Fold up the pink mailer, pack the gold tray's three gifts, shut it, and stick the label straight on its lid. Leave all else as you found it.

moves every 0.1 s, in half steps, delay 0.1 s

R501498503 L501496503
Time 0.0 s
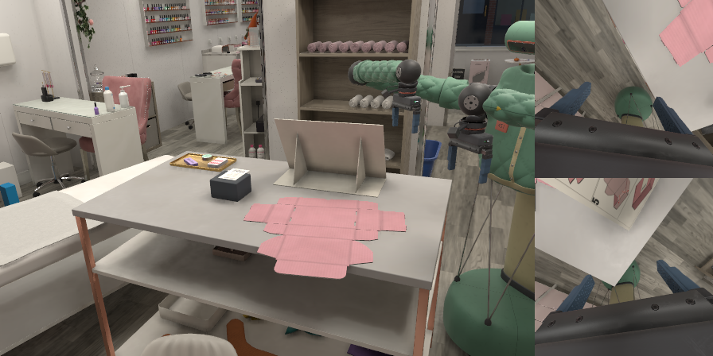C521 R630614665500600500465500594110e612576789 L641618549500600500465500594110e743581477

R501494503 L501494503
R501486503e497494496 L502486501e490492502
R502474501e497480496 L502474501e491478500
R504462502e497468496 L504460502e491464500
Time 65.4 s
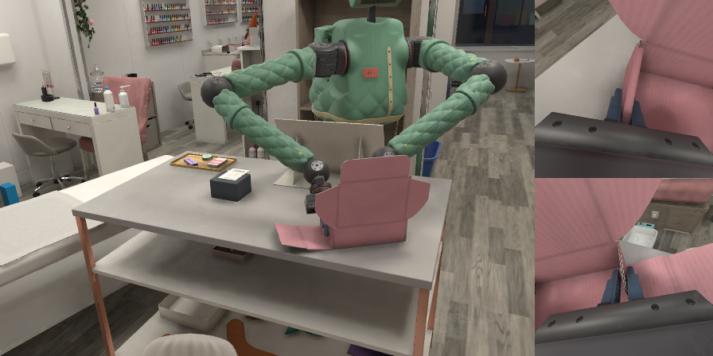C521 R544659541513563424401500483022e453568661 L596663555507585448401500487009e692563641

R494472522
R489436537
R480420542501498494500
R471428537512494488500
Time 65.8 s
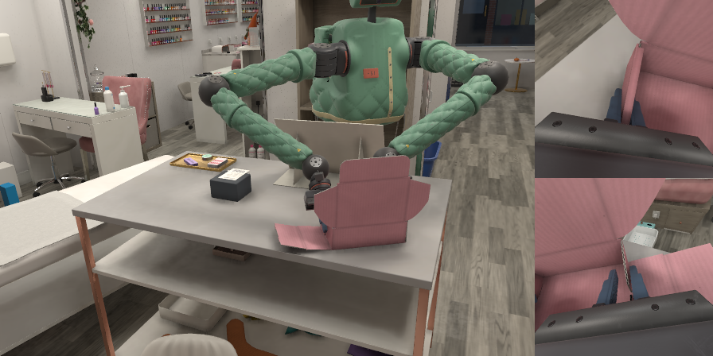C521 R542652546513563424401500483022e447565668 L596663554507585448401500486009e692563641

R460454528523492484500
R457474520528490482500
R457486515528490482500
R456484513526490482478e488478516
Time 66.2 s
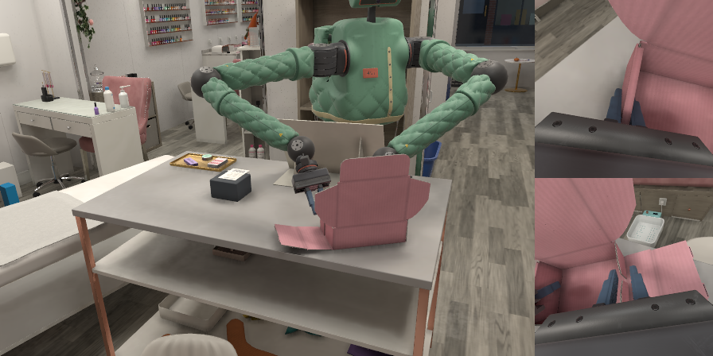C521 R534643551525573436403514479022e441558677 L596663554508585447401500486009e692563641

R457484517529490481500e492482512
R458482518529488481500
R457482520529488481500
R456484519529488481500
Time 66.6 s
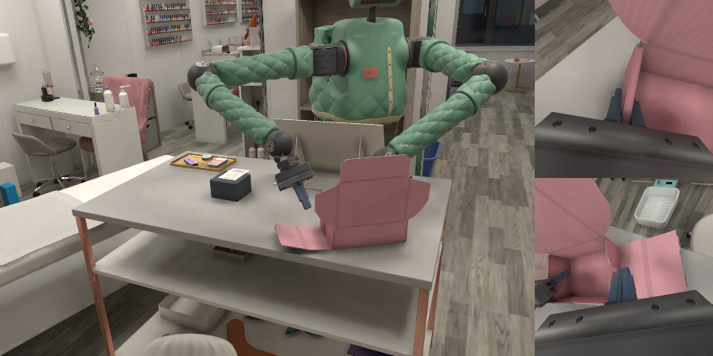C521 R525641554540579454408532476000e438556683 L596663554508585447401500485009e692563641

R458486513529488481500 L504500502
R456492508531488481500
R456506495531488481500
R455522483529490481500
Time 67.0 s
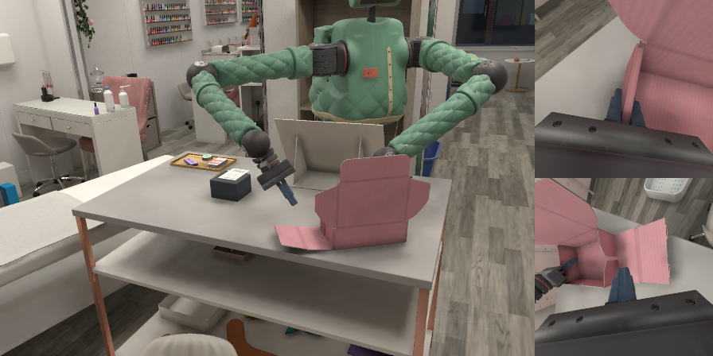C521 R515639556554580475416549477000e439556681 L596663554508585447401500485009e692563641

R453530473530490479500
R451530472529490481500e552520418
R451530472528488482500
R449530472528488482500
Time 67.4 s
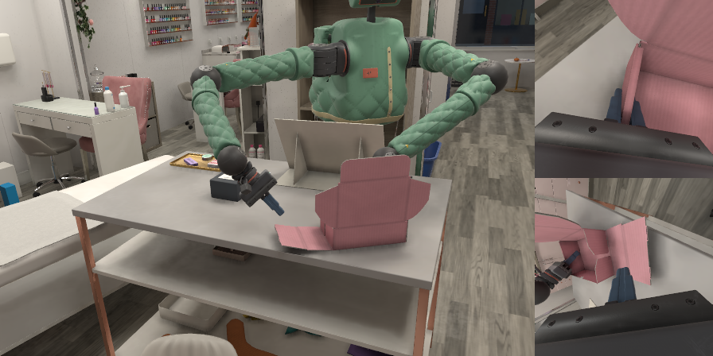C521 R504646550566575496426565483000e447560669 L596663554508585448401500485009e692563641

R461550479523492484500
R473566487516494490500
R486550496
R496520500503500499500
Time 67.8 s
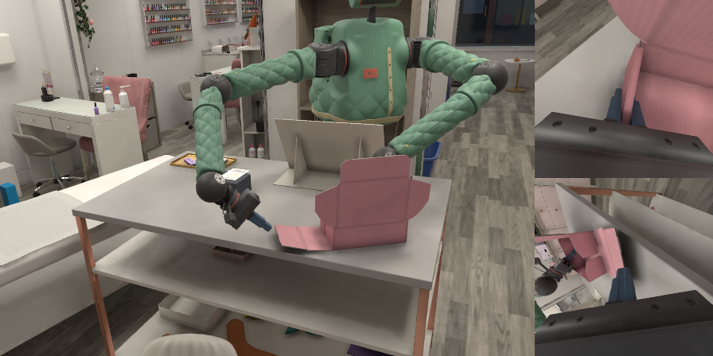C521 R496657546573567511434574489000e456568657 L596663554508585448401500485009e692563641

hold
hold
hold
hold
